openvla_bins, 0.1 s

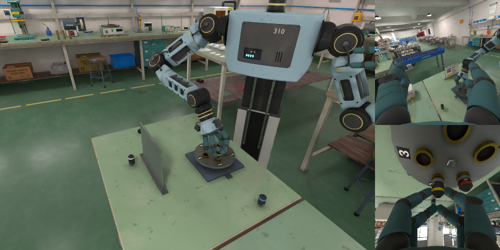R 127 101 816, 39 92 3, 74 -33 58, 18, tips 18 -16 131, 19 18 131, -19 5 127, -19 -8 128. L 450 -153 507, -100 5 1, -1 -37 93, 112, tips 19 66 131, 19 -66 131, -19 -66 131, -19 66 131. Base. Camera 596, 2 -86 -51

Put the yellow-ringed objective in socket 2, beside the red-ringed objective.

127 128 127 127 137 134 7 128 128 128 127 129 129 128 128 128 128 128 128 128 128 128 128 128 128 255 128 128 128 128 128 128 128 128 128 128 128 128 128 128 128
